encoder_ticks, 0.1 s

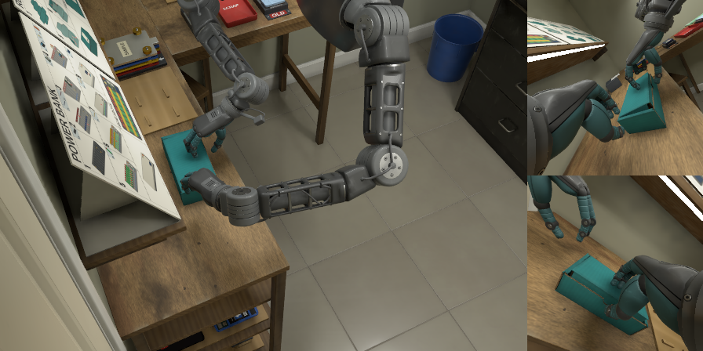R joints 64 1 -96 94 13 -94 99, 473 135 879, 23 -1 -97, 97 -5 23, 42, tips 15 21 124, 24 77 125, 6 79 125, -10 41 62. L joints 19 46 -15 86 105 -70 -73, 540 279 904, 15 -39 -91, -28 87 -42, 25, tips 15 -27 124, 21 -67 126, 4 -67 125, -13 -67 121. Torso joints 359. Base. Camera 773 1122 2110, -26 -54 -80, -90 43 0
2771,2058,955,3112,2200,982,3169,42,15,21,124,24,77,125,6,79,125,-10,41,62,2268,2570,1875,3030,3243,1255,1222,25,15,-27,124,21,-67,126,4,-67,125,-13,-67,121,359,0,0,2048

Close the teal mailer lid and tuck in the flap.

2757,2056,937,3112,2175,981,3187,46,15,17,124,24,78,125,6,78,124,-10,40,65,2268,2609,1853,3102,3160,1319,1368,25,15,-27,124,21,-67,125,4,-67,125,-13,-68,122,359,0,0,2048
